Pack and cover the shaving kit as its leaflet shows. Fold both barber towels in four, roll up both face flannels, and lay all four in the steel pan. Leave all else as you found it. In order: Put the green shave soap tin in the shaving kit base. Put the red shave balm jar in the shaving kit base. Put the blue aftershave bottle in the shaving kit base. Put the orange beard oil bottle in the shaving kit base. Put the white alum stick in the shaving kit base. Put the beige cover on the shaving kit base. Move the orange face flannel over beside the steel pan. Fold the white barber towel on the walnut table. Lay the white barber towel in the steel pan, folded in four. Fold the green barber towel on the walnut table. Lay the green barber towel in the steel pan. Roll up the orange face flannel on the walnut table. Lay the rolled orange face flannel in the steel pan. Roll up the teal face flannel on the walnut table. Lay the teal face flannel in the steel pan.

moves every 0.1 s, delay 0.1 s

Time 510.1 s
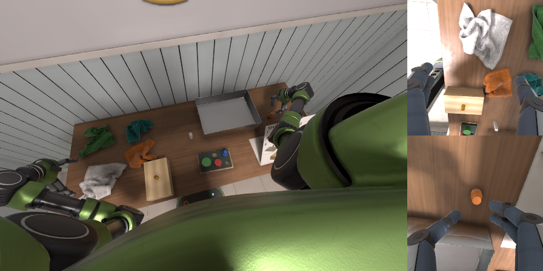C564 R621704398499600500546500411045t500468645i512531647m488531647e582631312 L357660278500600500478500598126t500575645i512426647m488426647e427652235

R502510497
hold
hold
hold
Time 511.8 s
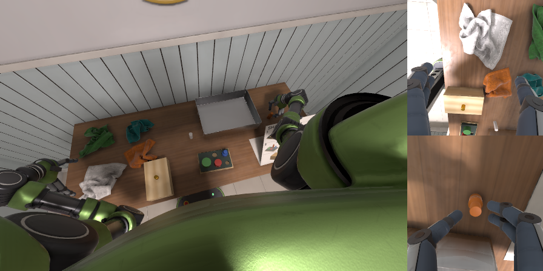C564 R621714398499600500546500411039t500471645i512527647m488528647e583629315 L357660278500600500478500598126t500575645i512426647m488426647e427652235

R499509499t500502500i500497500m500497500
Rt500503499i500497499m500497499
R500503498t500508498i500494499m500494499
Rt500501500i500499500m500499500
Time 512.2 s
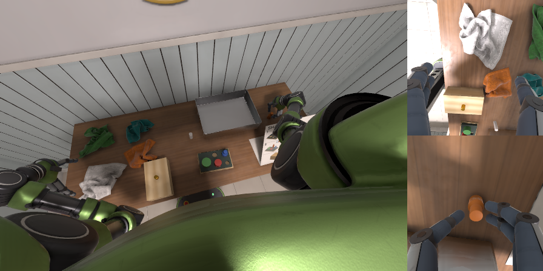C564 R620718398499600500546501411029t500476644i512523646m488523646e584627316 L357660278500600500478500598126t500575645i512426647m488426647e427652235

Rt500505499i500496499m500496499
Rt500496502i500503501m500503501
hold
hold
Rt500504500i500496500m500496500
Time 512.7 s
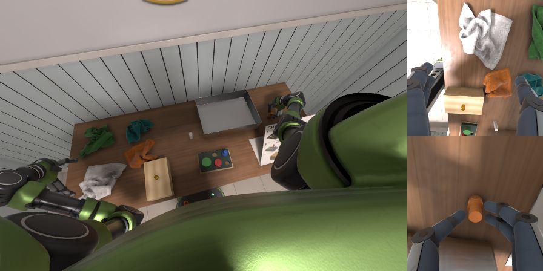C564 R621718397499600500546501411031t500475646i512523646m488524646e584627317 L357660278500600500478500598126t500575645i512426647m488426647e427652235

Rt500505500m500496500
Rt500505500i500495500m500496500
Rt500505500i500496500m500496500
Rt500505500i500496500m500496500
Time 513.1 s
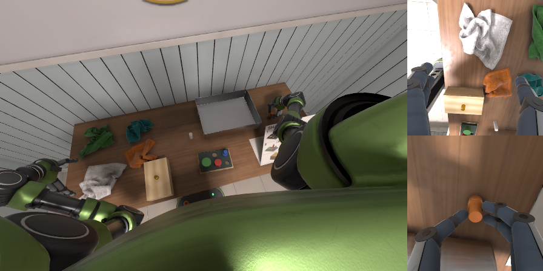C564 R621718397499600500546501411021t500481645i512518646m488519646e584627317 L357660278500600500478500598126t500575645i512426647m488426647e427652235

Rt500505500i500495500m500496500
Rt500505500i500496500m500496500
Rt500501500i500498500m500496500
Ri500501500m500496500
R499499499t500504498i500497499m500499499
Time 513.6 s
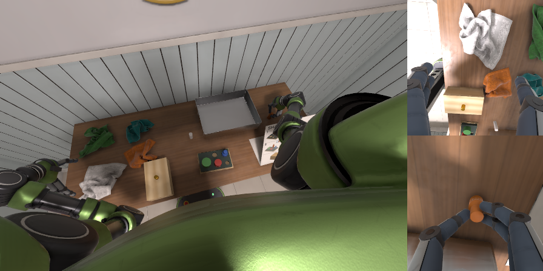C564 R621718397499600500546501411014t500484646i512516647m488516647e584627317 L357660278500600500478500598126t500575645i512426647m488426647e427652235

Rt500509497i500494498m500497499
Rt500510497i500493498m500496498
Rt500508497m500495498
Ri500493498m500494498
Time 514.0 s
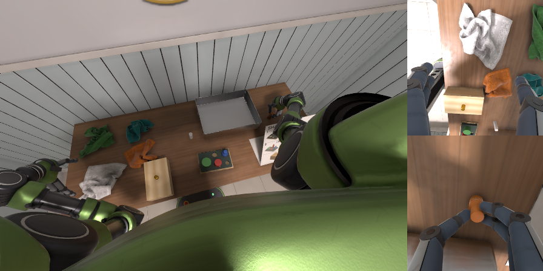C564 R621718398499600500546501411012t500486645i512516647m488515646e584627317 L357660278500600500478500598126t500575645i512426647m488426647e427652235

Ri500492497
hold
hold
R500496499t500508497m500494498
R500491499
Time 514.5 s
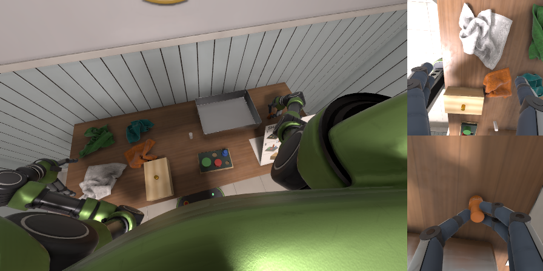C564 R621718398499600500546501411012t500486645i512515646m488515646e584627317 L357660278500600500478500598126t500575645i512426647m488426647e427652235

R499480499
R498469500m500493498
R497457500i500492497
R497448501
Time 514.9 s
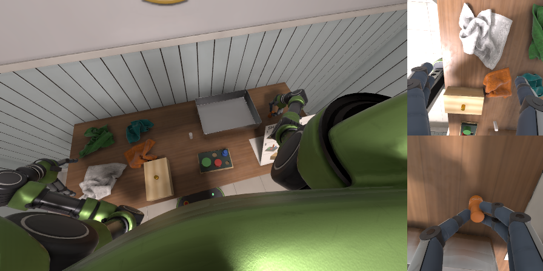C564 R620710398500600501546501411011t500486645i512515646m488515646e582630313 L357660278500600500478500598126t500575645i512426647m488426647e427652235

R494444500t500509496i500491497m500493497
R490445499t500510496
R479452498
R468461496
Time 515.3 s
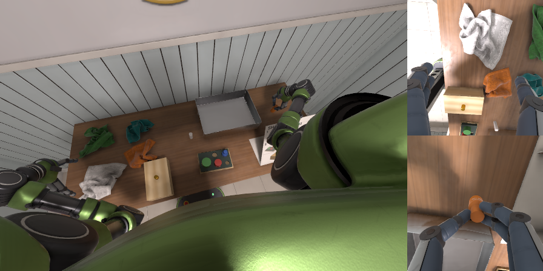C564 R618695398500600501546501411011t500487645i512515646m488515646e580633311 L357660278500600500478500598126t500575645i512426647m488426647e427652235

R456471495
R448478493
R444483492
R442486489
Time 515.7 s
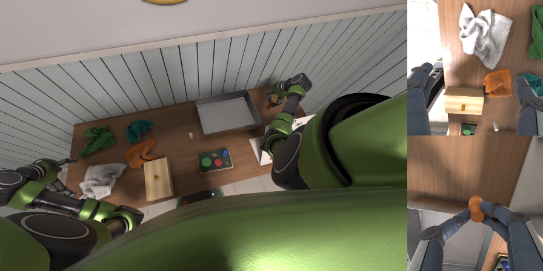C564 R605686397500600501546501411011t500487645i512515646m488515646e573638307 L357660278500600500478500598126t500575645i512426647m488426647e427652235

R443489484
R444492479
R445495473
R446497470
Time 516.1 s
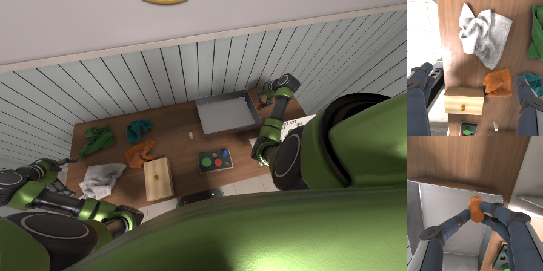C564 R588683393500600501546501411011t500487645i512515646m488515646e564644300 L357660278500600500478500598126t500575645i512426647m488426647e428652235

R447498467
R448499466
R448499466
R448499466
